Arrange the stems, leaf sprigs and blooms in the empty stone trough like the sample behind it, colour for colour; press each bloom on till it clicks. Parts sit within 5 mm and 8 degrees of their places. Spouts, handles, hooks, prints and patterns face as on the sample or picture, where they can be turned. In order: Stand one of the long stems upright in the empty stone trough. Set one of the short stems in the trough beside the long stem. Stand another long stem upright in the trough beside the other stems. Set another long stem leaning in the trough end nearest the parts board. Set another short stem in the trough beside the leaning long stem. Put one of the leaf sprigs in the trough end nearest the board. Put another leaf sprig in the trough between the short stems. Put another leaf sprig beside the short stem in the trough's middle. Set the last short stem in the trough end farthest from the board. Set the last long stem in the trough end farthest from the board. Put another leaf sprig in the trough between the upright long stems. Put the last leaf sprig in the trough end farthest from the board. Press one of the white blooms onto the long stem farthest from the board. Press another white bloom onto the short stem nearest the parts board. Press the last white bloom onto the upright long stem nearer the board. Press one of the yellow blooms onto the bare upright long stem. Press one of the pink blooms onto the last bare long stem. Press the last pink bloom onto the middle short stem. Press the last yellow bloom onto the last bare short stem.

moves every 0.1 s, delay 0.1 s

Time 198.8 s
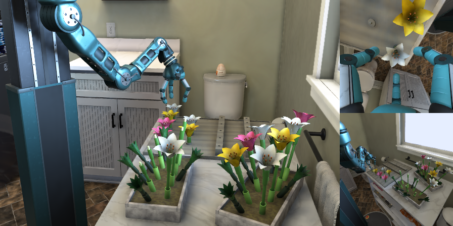C519 R504614648500600499405500531083t500450652i543525652m457525653e448579605

hold
hold
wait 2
R500501500
Re499497499
Re498493498
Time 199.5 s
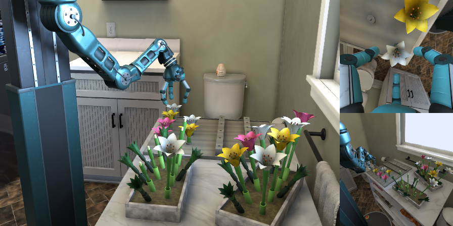C519 R504615648500600500405500530083t500450652i543525652m457525653e448579605

Re498490497
Re498488497
Re497486497
Re497484497
Re497483497
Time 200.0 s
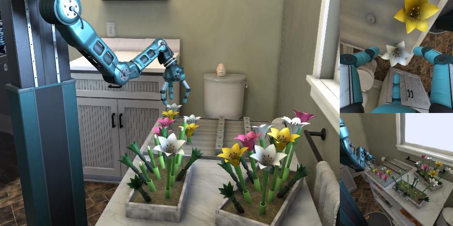C519 R504615648500600500405500530083t500450652i543525652m457525653e447572603

Re498483497
Re498485498
Re499486498
R500499499e499488499
Re499492499
